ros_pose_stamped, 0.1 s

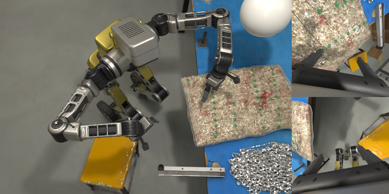R 380 -210 862, 8 41 -91, -10 -91 -41, 110. L 472 134 867, 16 -38 -91, 3 -92 39, 110. Camera 628 -451 2103, -28 26 -92, 71 70 -1
right_pose: {position: {x: 0.3799, y: -0.2097, z: 0.8617}, orientation: {x: -0.976, y: 0.055, z: -0.028, w: 0.209}}
right_gripper: {position: 0.1100}
left_pose: {position: {x: 0.4717, y: 0.1336, z: 0.8673}, orientation: {x: 0.976, y: 0.032, z: 0.078, w: 0.199}}
left_gripper: {position: 0.1100}

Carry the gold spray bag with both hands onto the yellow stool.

right_pose: {position: {x: 0.3904, y: -0.1877, z: 0.8432}, orientation: {x: -0.956, y: 0.078, z: -0.036, w: 0.280}}
left_pose: {position: {x: 0.4620, y: 0.1692, z: 0.8733}, orientation: {x: 0.958, y: 0.054, z: 0.094, w: 0.266}}
